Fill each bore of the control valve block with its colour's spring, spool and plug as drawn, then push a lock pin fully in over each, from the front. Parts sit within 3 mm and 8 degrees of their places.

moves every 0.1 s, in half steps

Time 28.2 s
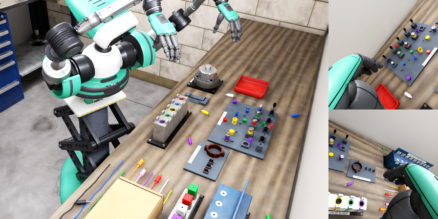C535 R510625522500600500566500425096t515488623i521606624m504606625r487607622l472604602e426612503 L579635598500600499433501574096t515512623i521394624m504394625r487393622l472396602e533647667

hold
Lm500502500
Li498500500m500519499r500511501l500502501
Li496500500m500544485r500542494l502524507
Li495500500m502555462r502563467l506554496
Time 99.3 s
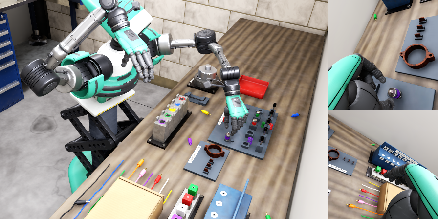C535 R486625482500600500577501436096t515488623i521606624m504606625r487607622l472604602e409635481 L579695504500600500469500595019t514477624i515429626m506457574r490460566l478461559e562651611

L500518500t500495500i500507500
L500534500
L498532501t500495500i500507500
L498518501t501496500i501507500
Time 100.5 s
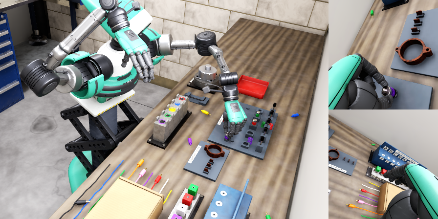C535 R487625482500600500577501436096t515488623i521606624m504606625r487607622l472604602e409635481 L579701504500600500469500595006t515470624i516441626m506456571r490460563l479461556e562653612

L478452500500506500500m500500497l500500498
L444446499500514500500t502488497m500500497r500500497l500500498
L410448497500522500500
L393450498500528500500m500500497r500499497l500499498e494474500
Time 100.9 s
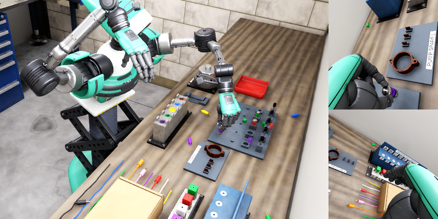C535 R487625482499600500577501436096t515488623i521606624m504606625r487607622l472604602e409635481 L571692504500600500476500597006t515470624i516441626m506456568r490460560l479461554e561649612

L390452499500530500500e490472496
L390454499502530499500m500500497
L390454499503530501500m500500497r499499499l500499499
L392454498501532502500
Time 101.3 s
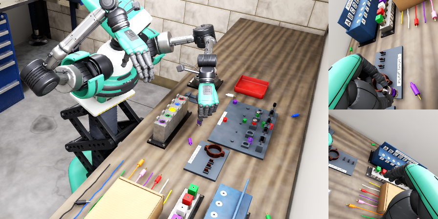C535 R486625482500600500577501436096t515488623i521606624m504606625r487607622l472604602e409635481 L545682504501600501500499600006t515470624i516441626m507456564r490459557l479459552e559643611

L389456497501534502500m500499499r500499499l500499499e484480476
L390460499500530500500
L392464498500524500500
L402490498501520502500r500499499
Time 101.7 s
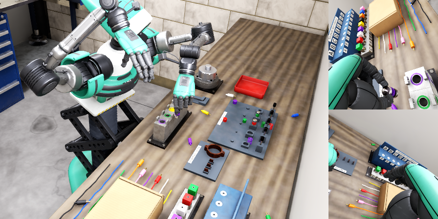C535 R486625482500600500577501436096t515488623i521606624m504606625r487607622l472604602e409635481 L522674503501600501521499598007t515470624i516441626m507455563r490458556l478458551e555639605

L419512498501518502500
L452530500e497506486
L483530500500504500500e500506496
L499520503e503504501
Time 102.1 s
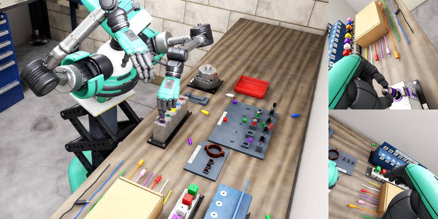C535 R486625482500600500577501436096t515488623i521606624m504606625r487607622l472604602e409635481 L511678503501600501529499596007t515470624i516441626m507455563r490457556l478458551e554640602

L503506501e501500502
hold
hold
L500502500
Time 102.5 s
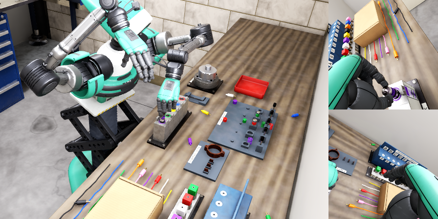C535 R486625482500600500577501436096t515488623i521606624m504606625r487607622l472604602e409635481 L511679503501600501529499596007t515470624i516441626m507455563r490457556l478458551e554640602

L501506502
L501516502
L500524500
L498528501
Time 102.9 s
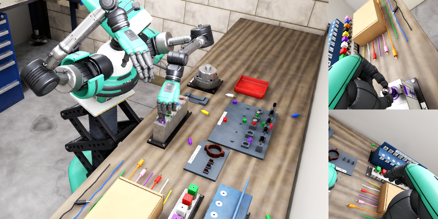C535 R486625482500600500577501436096t515488623i521606624m504606625r487607622l472604602e409635481 L511682503501600501529499596007t515470624i516441626m507455563r490457556l478458551e555641602

L498524501
L501514502
hold
hold
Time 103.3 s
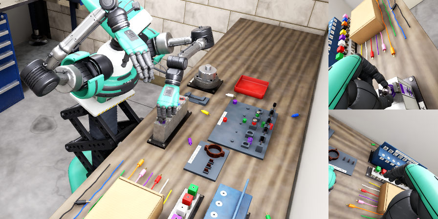C535 R487625482500600500577501436096t515488623i521606624m504606625r487607622l472604602e409635481 L511686503501600501529499596007t515470624i516441626m507455563r490457556l478458551e555643602

hold
Lt503487496
Lt502490497i501509497
L498500501t500497499i500503499
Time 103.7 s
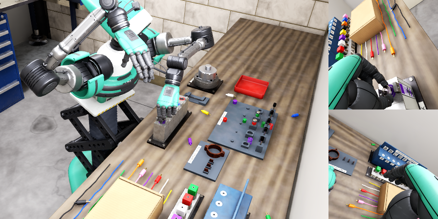C535 R486625482500600500577501436096t515488623i521606624m504606625r487607622l472604602e409635481 L511686503501600501529499596007t515470624i516440626m507455563r490457556l478458551e555643602

L498502501t499501500i500499500
Lt499502500
Lt500502500i500499500
Lt501502500i500498500
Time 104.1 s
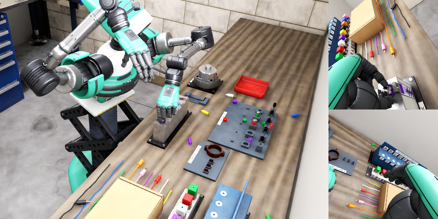C535 R486625482500600500577501436096t515488623i521606624m504606625r487607622l472604602e409635481 L511686503501600501529499596010t515472624i516439626m507455563r490457556l478458551e555643602

Lt501505500i500493500m500500502r500501501l500501501
Lt500504500i499490499m500501505r500503503
Lt500502500i499490499m500501504r500502506l501502505
Li499495500m500502505r500501504l501501504
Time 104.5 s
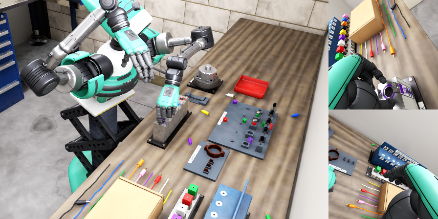C535 R486625482500600500577501436096t515488623i521606624m504606625r487607622l472604602e409635481 L511686503501600501529499596018t515476624i515430625m507456567r490460559l478460553e555643602

Lt500499500i500501500m500500506r500500503l501502504
L502494499t500498500i501500500m500500506r500500505l500500505
L506476500t500494499i501505499m500499503r500500503l500500503
L520462501500496500500t500499500i500501500m499500502r500500503l500500502
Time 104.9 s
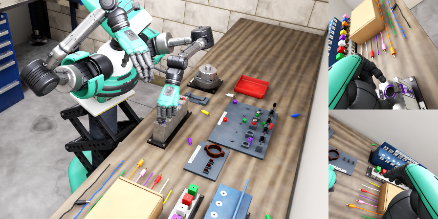C535 R486625482500600500577501436096t515488623i521606624m504606625r487607622l472604602e409635481 L511685503501600501529499596017t515475624i515429625m507457573r490460564l479461558e555642602

L556472499499488498500t500496499i500504500m499500500r500500501e502488514
L588492499500482496500t500503501i500499501m500500501
L605506499500478494500
L608516500501478493500
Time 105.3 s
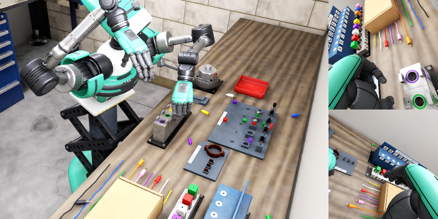C535 R486625482500600500577501436096t515488623i521606624m504606625r487607622l472604602e409635481 L527681503503600501518498598015t515474625i516431626m506457574r490460566l479461559e557642606

L607518498501472491500t500502500i499500500e507502517
L605520499501468491500e503496512
L605518499499468492500
L607520498501470491500
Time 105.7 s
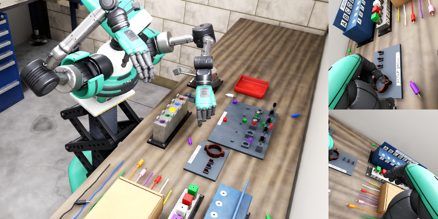C535 R486625482500600500577501436096t515488623i521606624m504606625r487607622l472604602e409635481 L547685503508600503500497600017t515476625i515430626m507457574r490460566l479461559e558643609

L609522497501470491500
L609522497501472491500e499504492
L607522498501472491500
L607520498500474489500
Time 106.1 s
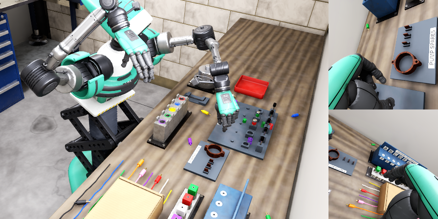C535 R487625482500600500577501436096t515488623i521606624m504606625r487607622l472604602e409636481 L573690502512599506476497597017t515476625i515430626m507457574r490460566l479461559e558645607

L607520498498474490500
L607522498499474492500
L598524497499474492500
L581528498501478493500
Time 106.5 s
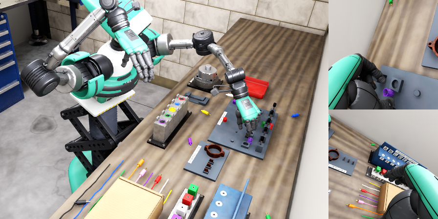C535 R487625482500600500577500436096t515488623i521606624m504606625r487607622l472604602e409635481 L595695502516598508458499591017t515476625i515430626m507457574r490460566l479461559e558649602

L549530498500488496500e493510477
L516528498e497506493
L500514500e501502502
Le503504501
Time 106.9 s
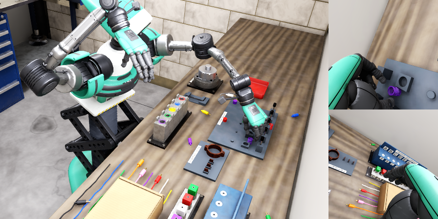C535 R486625482500600500577501436096t515488623i521606624m504606625r487607622l472604602e409635481 L602700501517598510453500588017t515476625i515430626m507457574r490460566l479461559e557651599

hold
L499500498
hold
hold
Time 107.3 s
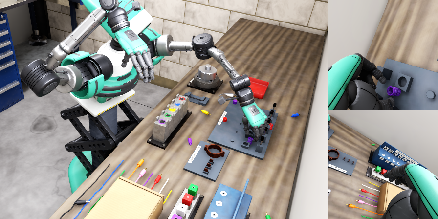C535 R487625482500600500577501436096t515488623i521606624m504606625r487607622l472604602e409635481 L602700501518598509453500588017t515476625i515430626m507457574r490460566l479461559e558652600

hold
hold
hold
L498512501t500494500i500506500
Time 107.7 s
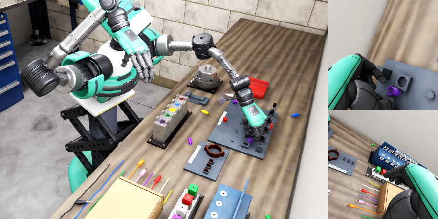C535 R487625482500600500577501436096t515488623i521606624m504606625r487607622l472604602e409635481 L602700501518598509453500588017t515476625i515431626m507457574r490460566l479461559e558652600

L498522501499500498500
L501520502t500494500i500506500
L503510501t500495500i501506500
L500504500t500495500i501506500
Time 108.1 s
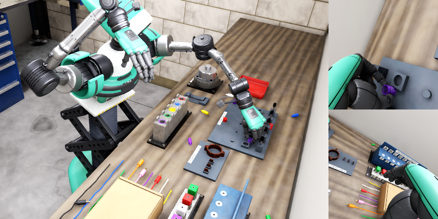C535 R487625482500600500577501436096t515488623i521606624m504606625r487607622l472604602e409635481 L602704501518598509453501588007t515469625i515438626m507457574r490460566l479461559e558653600

Lt500499500i500503500
Lt501495498i501505498m500500499
Lt501491497i501509497m500500497r500500498l500499498
Lt501488496i502512496r500500497l501500497
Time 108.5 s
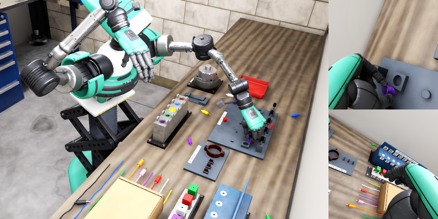C535 R487625482500600500577501436096t515488623i521606624m504606625r487607622l472604602e409635481 L602704501518598509453501588005t515468624i515439626m507456573r490460564l479461558e558653600

Li502511496m500500497l501499497
L500494500t501488496i502512496m500500497r500500497l501499497
L498476501t501488497m500500497r500500497
L492454501m500500497l500500498
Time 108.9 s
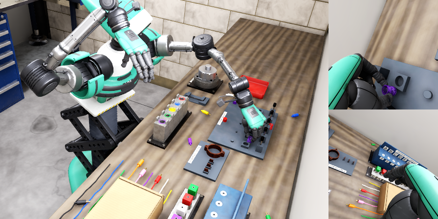C535 R487625482499600500577501436096t515488623i521606624m504606625r487607622l472604602e409635481 L601703501518598509453500588005t515468624i516440625m507456570r491460561l479460555e558653600

L462444502500506500500m500500497r500500497l500500498
L430446502500514500500
Re500498500 L406456503500518500500i502511497m500500497r499499497l500499498e499460529
L398466504500518500500
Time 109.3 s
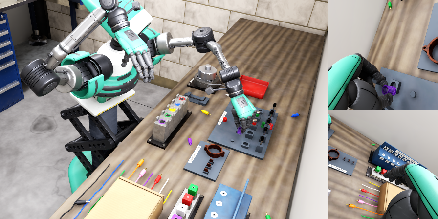C535 R487625482499600500577501436096t515488623i521606624m504606625r487607622l472604602e409635481 L586691502520598507462501592005t515468624i516439626m507456566r490459558l479459552e558646605

L396472503501518502500m500500497
L396474503501518502500i501512496m500499498r500499499l500499499
L395472501501520502500e491472510
L395470501500520500500
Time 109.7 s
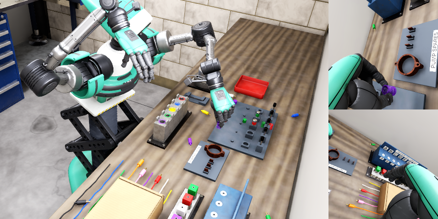C535 R487625482499600500577501436096t515488623i521606624m504606625r487607622l472604602e409635481 L565685502521598504475501597005t515468624i515439626m507455563r490459556l478458551e557640608

L396470503500520500500t502488496m500500499r500498499
L394472504501518502500
L396472503501518502500
L396472503501520502500e483476490
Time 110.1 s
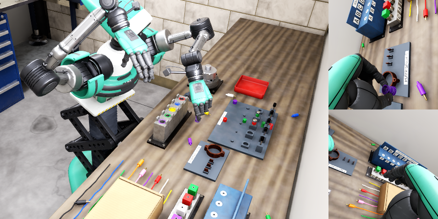C535 R487625482500600500577501436096t515488623i521606624m504606625r487607622l472604602e409635481 L542680503521598502488501599005t515467624i515439626m507455562r490457556l478458551e555636608

L395472501500520500500e480474489
L395472501500520500500e479476485
L396474503500520500500e479480480
L400480503501518502500e479482480
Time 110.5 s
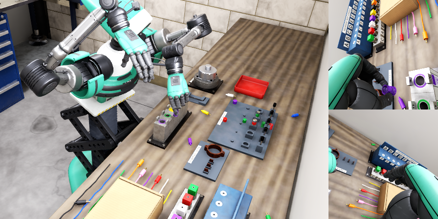C535 R486625482500600500577501436096t515488623i521606624m504606625r487607622l472604602e409635481 L520674503522598498503501600005t515467624i515439626m507455562r490457556l478458551e550631605

L422506503500514500500
L445536503500510500500
L472544500
L492534501
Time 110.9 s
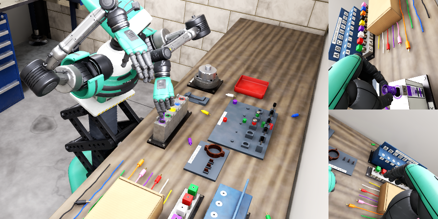C535 R486625482500600500577501436096t515488623i521606624m504606625r487607622l472604602e409635481 L511681504522598497509501600005t516467624i515439626m507455562r490457556l478458551e548630602

L501516502
hold
L500500500
hold
hold
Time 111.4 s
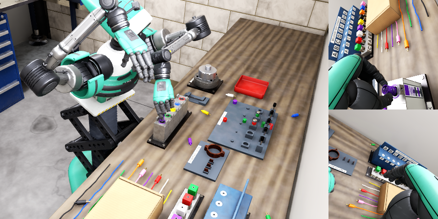C535 R486625482500600500577501436096t515488623i521606624m504606625r487607622l472604602e409635481 L511682504521598497508501600005t516467624i515439626m507455562r490457556l478458551e549631601

hold
hold
L502498499
hold
hold
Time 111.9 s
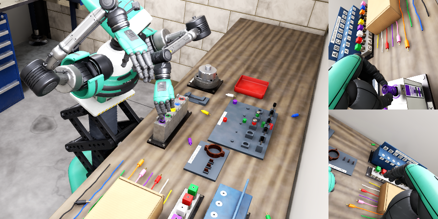C535 R486625482500600500577501436096t515488623i521606624m504606625r487607622l472604602e409635481 L511682503521598497508501600005t516467624i515439626m507455562r490457556l478458551e549631601

hold
L499504503
L499510503
L500518500
L500520500
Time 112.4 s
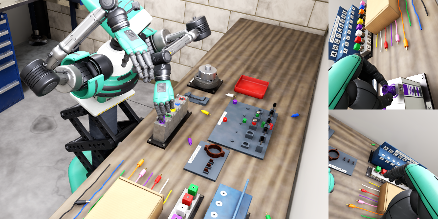C535 R486625482500600500577501436096t515488623i521606624m504606625r487607622l472604602e409635481 L511684504521598497508501600005t516467624i515439626m507455562r490457556l478458551e549632601

L500514500
hold
hold
hold
L498500501t501494498i501506498
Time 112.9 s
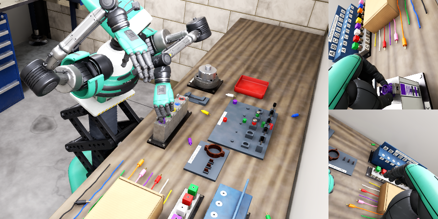C535 R486625482500600500577501436096t515488623i521606624m504606625r487607622l472604602e409635481 L511686504521598497508501600005t516467624i515439626m507455562r490457556l478458551e549632601

L498502501t500499500i500501500
Lt500501500i500499500
Lt500501500i500498500
Lt500502500i500498500
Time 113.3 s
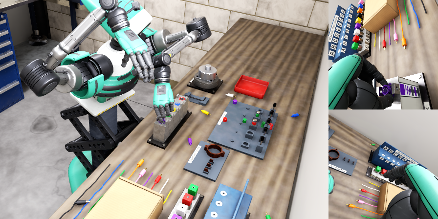C535 R486625482500600500577501436096t515488623i521606624m504606625r487607622l472604602e409635481 L511686504521598497508501600008t515470624i515437626m507455562r490457556l478458551e549632601

Lt500502500i499497500
Lt500506500i499493500m500501504r500502504l500502502
Lt500505500l501502503
Li500494499m500501508r500502507l501502505
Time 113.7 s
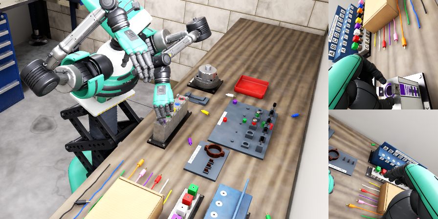C535 R486625482500600500577501436096t515488623i521606624m504606625r487607622l472604602e409635481 L511686504521598497508501600015t515474624i515432626m507456565r490459559l478460553e549632601

L503496501t500503500i500499500m499500505l500500504
L506478504t500505500i500499500r500500504l500500502e497488510
L515458511499496503500t500502500m500500502r500500502l500500502
L541460533499486503500m500500502r500500502
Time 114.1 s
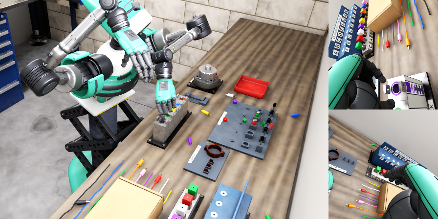C535 R486625482500600500577501436096t515488623i521606624m504606625r487607622l472604602e409635481 L513681505521598497506502600020t515478624i515429625m506457571r490459564l478460557e549631603

L570476556500478504500t500499500m500500502l500500502
L586494569498476505500m500500502r500500501e530506585
L588506570498478505500m500500502r500500501e529514588
L583512566500474504500l501500501e522514582
